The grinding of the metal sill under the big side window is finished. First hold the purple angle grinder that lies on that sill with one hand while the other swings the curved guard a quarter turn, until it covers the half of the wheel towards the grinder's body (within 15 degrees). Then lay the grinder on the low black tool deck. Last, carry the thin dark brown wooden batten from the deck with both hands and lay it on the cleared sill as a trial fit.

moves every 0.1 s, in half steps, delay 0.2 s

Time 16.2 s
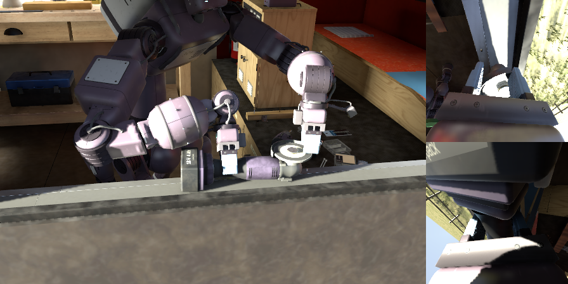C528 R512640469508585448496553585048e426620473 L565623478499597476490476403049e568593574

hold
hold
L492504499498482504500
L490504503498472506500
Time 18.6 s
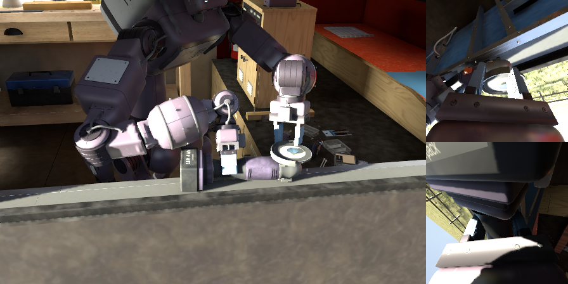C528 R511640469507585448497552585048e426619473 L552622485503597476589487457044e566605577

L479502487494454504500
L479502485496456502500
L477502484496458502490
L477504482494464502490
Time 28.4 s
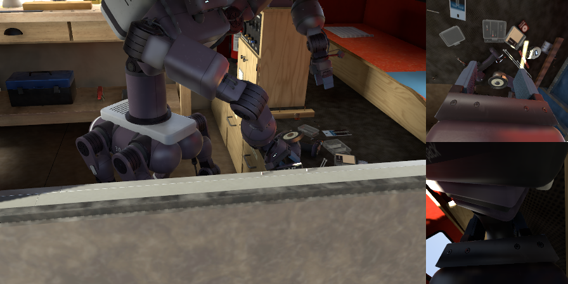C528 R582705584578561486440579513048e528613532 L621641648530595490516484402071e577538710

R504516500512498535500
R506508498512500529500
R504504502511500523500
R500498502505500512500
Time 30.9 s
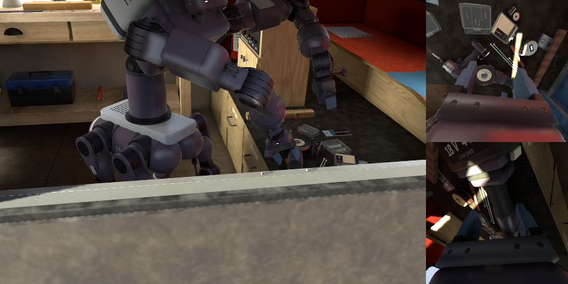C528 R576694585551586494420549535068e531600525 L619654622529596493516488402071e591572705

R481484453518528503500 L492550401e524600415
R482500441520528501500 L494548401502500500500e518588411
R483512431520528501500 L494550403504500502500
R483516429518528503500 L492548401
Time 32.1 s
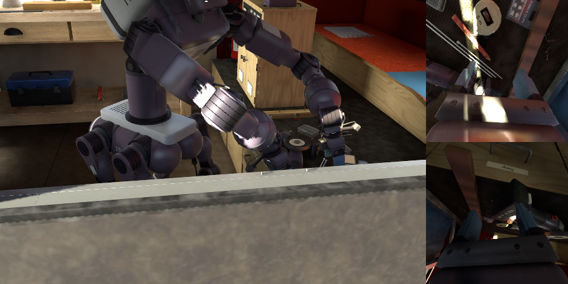C528 R565695549543590501457519588068e508602490 L616685562525597500516496401071e596622650

R485514431518526501500e452498465 L494548405502500500500
R484514435518524501500 L494546409502500502500
R488512445514522501500 L495538424
R491508461510516503500 L498528446
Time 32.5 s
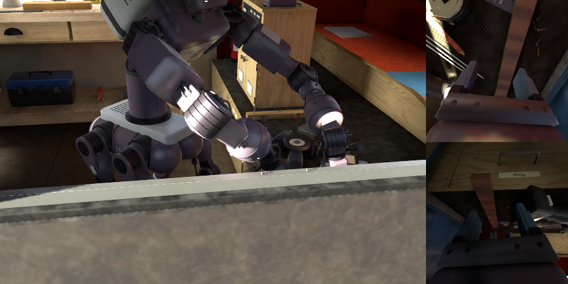C528 R562697536542591504473508596068e497603482 L614693545525597503516499401071e589627627

R495502478506510500500 L502514472500500498500
R499500490 L501506488
L500502498500500500500
hold
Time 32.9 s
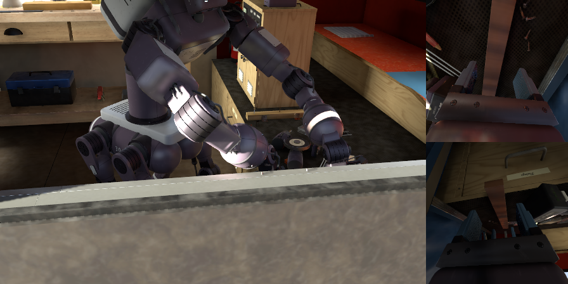C528 R560699527542590506485500599068e491603478 L614699532524597504515500401071e582628611

R500500500
hold
hold
R500502500 L502502500
R500504500 L504502500
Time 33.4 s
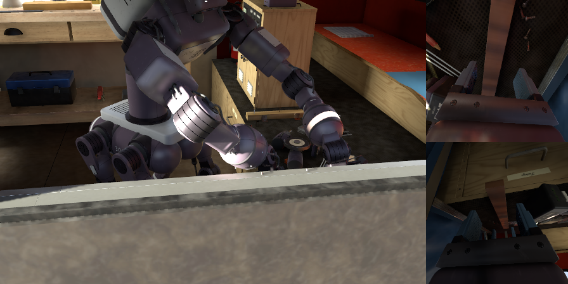C528 R560699527542590506485500599068e490604477 L614700532524597504516500401071e582628611

L502502500
hold
hold
R512520503 L527504510501500490500
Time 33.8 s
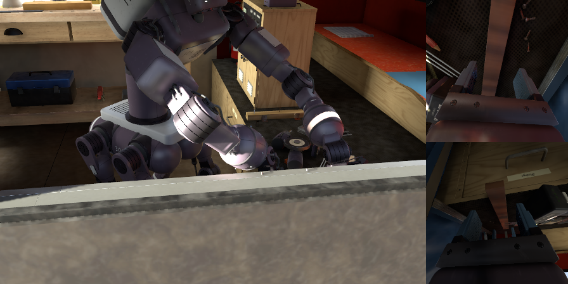C528 R560700527542590506485500599068e491604478 L614700532524597504516500401071e582628610

R524542504500500502500 L555510520503500482500
R530558506500498502500 L563532520503500484500
R530556502e532530534 L549550511501500490500
R522546503 L530552506
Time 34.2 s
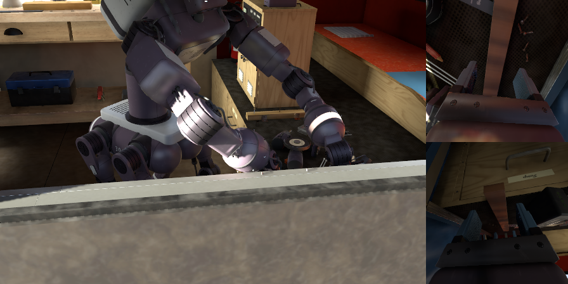C528 R563705528541591506485500599068e493607480 L621702535531595505516500401071e582627611

R518532503 L520542503
R512526501 L512530501
R512524501 L510526501
L506518500
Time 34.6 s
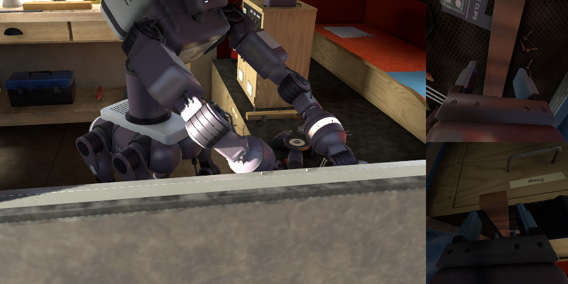C528 R567713528541591507484500599068e497612486 L627710536533594505516500401071e577629604

R502506500
hold
hold
hold
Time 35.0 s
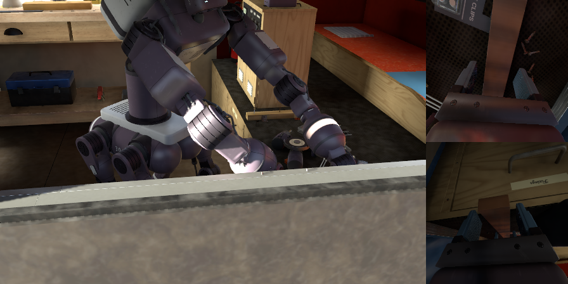C528 R569716528542591506484500599068e499615488 L628714536534594505516500401071e572629599

L500502500
R500498500500500500460 L500500500500500500460
R500500500500500500460 L500500500500500500460
R500500500500500500460 L500500500500500500460
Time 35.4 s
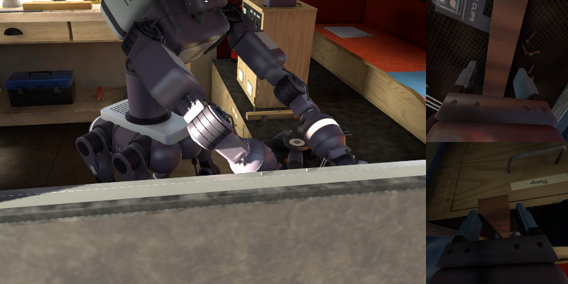C528 R569716529542591506484500599068e499615488 L628714536534594505516500401071e572629598

hold
R500500500500500500460
R500500500500500500460 L500500500500500500460
R500500500500500500490 L500500500500500500460
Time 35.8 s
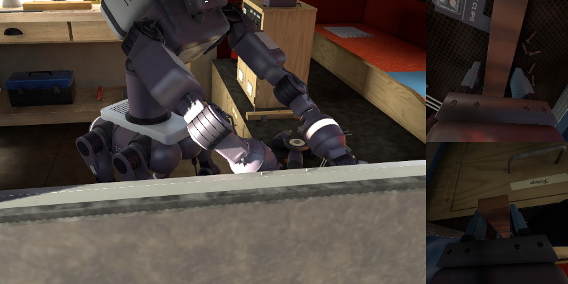C528 R569716529542591507484500599046e499615488 L628714536534594505516500401059e572629598

R500500500500500500490 L500500500500500500490
R500500500500500500490 L500500500500500500490
L500500500500500500490
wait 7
L498498498
hold
hold
hold
R496476500 L494478498
R492454499 L490454497
R488432495e490450467 L484432495
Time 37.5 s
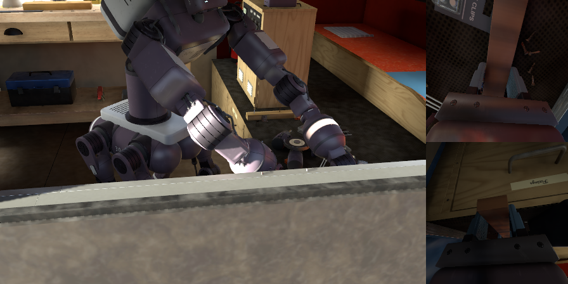C528 R569716529542591506484500599041e498615488 L628714536534594505516500401041e572629598

R480426493e484444463 L478426493498500500500e549480547
R475414482496500500500e475436456 L471416482496500500500
R469404478494500500500e465432454 L466404476492502499500
R464396470492498497500e459424451 L460398469492500499500
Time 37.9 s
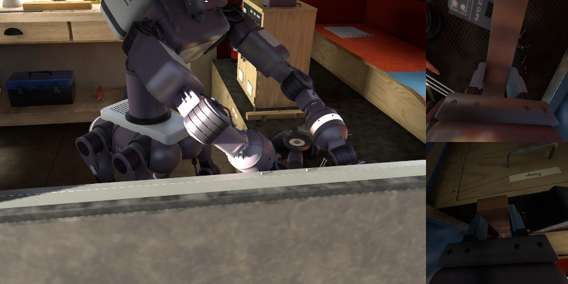C528 R566707528541591506484501599041e496606482 L626704535534594505516500401041e581627609

R460398467492500497500e455424455 L458398467490502499500
R460398467492500497500e453424459 L458400465490502499500
R462396467492500497500e448424465 L460396465490502499500
R462396465492498497500e444422468 L458396465490502499500
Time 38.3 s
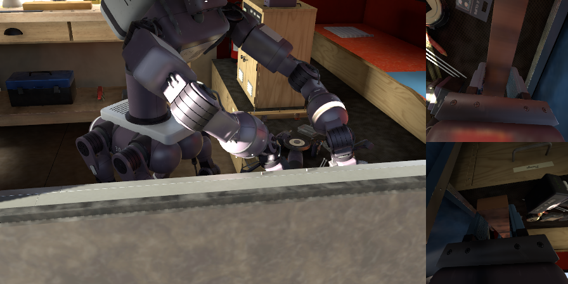C528 R559685522542591501485506599041e488592473 L618682530535594500516494401041e588621614

R462396465492498497500e440424472 L460396465490502499500
R460398467492498497500e437428476 L458400465490502499500
R462398467492500497500e433430480 L458398465490502499500
R458398465492498497500e423432483 L456400463490502499500
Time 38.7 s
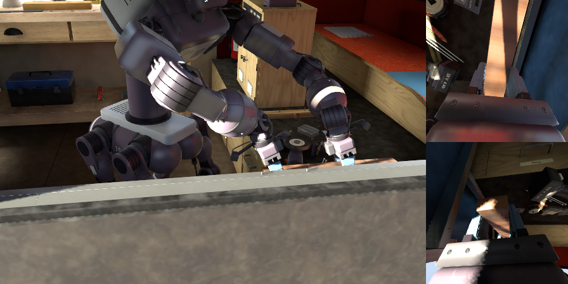C528 R550664515543590495485513598041e478577466 L609661523536593494516488402041e591614613

R457400459492498497500e413438486 L453400459490502499500
R449410451492498497500e400442489 L447412450490502499500
R442422442490500497500 L442424440488502499500
R436438432490500497500 L434438430488502499500
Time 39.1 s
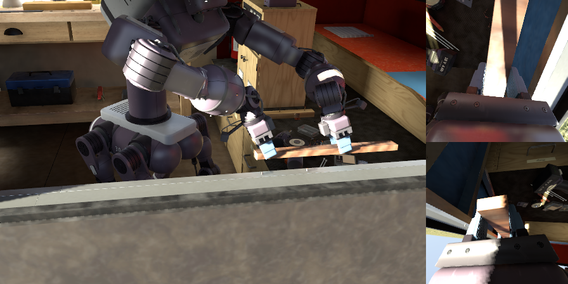C528 R542644508544589489485519597041e463563462 L601641516537592489515482403041e592607607

R431454423490498497500 L429454423488502497500
R427474415490498497500 L425474417488502497500
R426488413490500497500 L424490413488502499500
R426498411490500497500 L424498411488502499500
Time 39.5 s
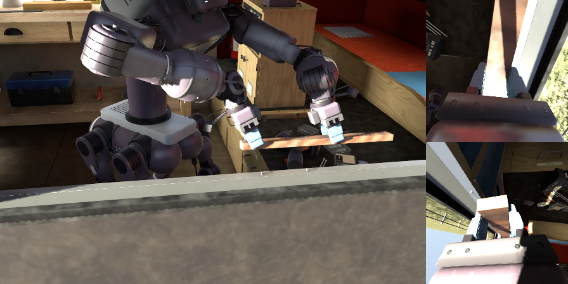C528 R529631494545588483486526595041e439556462 L588628502538591482515475404041e586602595

R426504411490500497500 L424504411488502497500
R431516417492500497500 L429516417490502497500
R439530426494502500500 L437530428492502499500
R459540449 L457540451494502500500
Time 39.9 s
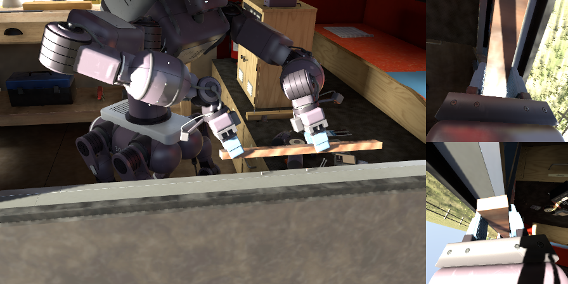C528 R516630479546586478485532594041e415556467 L575627487539589477515469406041e573600580

R482544475498502502500 L479544477
R498540494 L496540496
R502536500 L500538502
R500526498 L498524500
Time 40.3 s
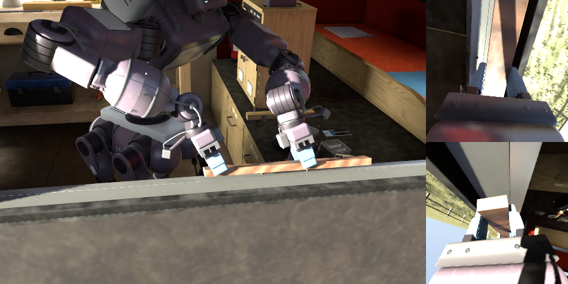C528 R505637467547584475486536592041e407556471 L564634474539588473514465407041e562601572

R500512498500500500500
hold
hold
L500504500
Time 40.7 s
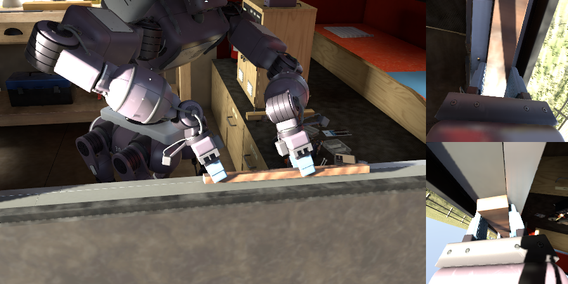C528 R505641467547585474486536592041e410557469 L564638474539588472514465408041e561603573

R502506498 L500502500498502498519
R502504498 L500498500
R502502498 L500494502
R502500498 L496488504
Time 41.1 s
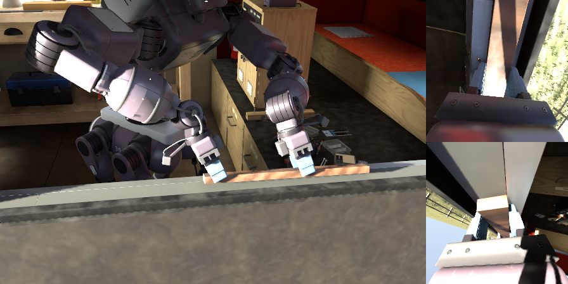C528 R505641467546585474486536592041e410557469 L564639474539588472514464408041e561603573

L493482510
L485468511e514486505
R502500498502502500500 L483458515
R500500498514500501500 L481454515
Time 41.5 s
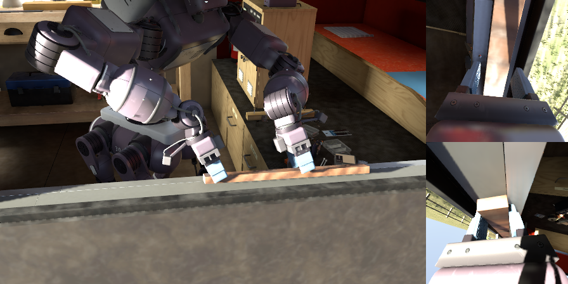C528 R505641467546585474486536592041e410557469 L562636476539587471513464408060e562603573

R500502498526500502500 L483462515
R500502498536500504500 L485468509
R500502498538502504500 L489478507
R500502498536502504500 L496490504
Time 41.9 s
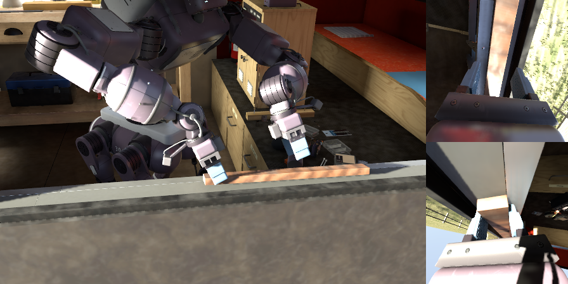C528 R505641466544588485485524596041e410557469 L559627478539587471513464408060e565600574

R502502498530502502500
R502500500 L500500500
hold
R500498502500500498500
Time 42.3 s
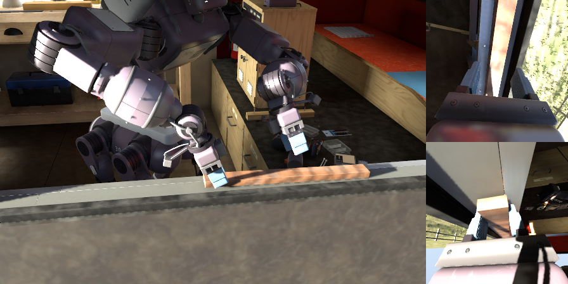C528 R505642466541591504485502599041e411557469 L558625479539587471513464408060e566599574

hold
R500500500500500498519
L501498510
R500498500 L502494524
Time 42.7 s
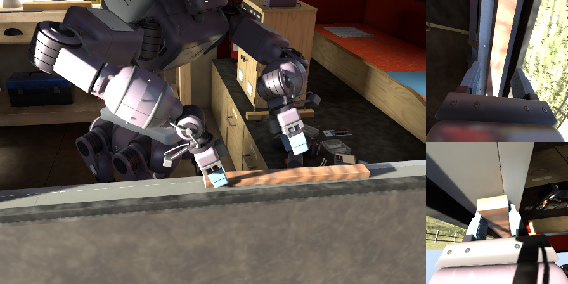C528 R506642466541591506485500599041e411557469 L558625479539587471513464408060e566599574

R498486500 L507492541
R496468500 L508490555
R486448503 L510488563
R481436509 L510488567
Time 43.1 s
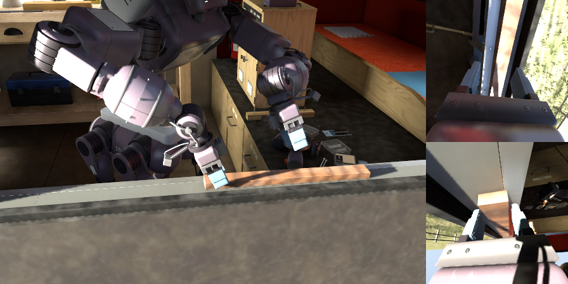C528 R505640466541591506485500599059e411557469 L558623485539587471513464408060e569600577

R467436516 L510488567
R456444527 L508488563
R450454533 L507490551502500500500
R447460537e437500544 L505494538
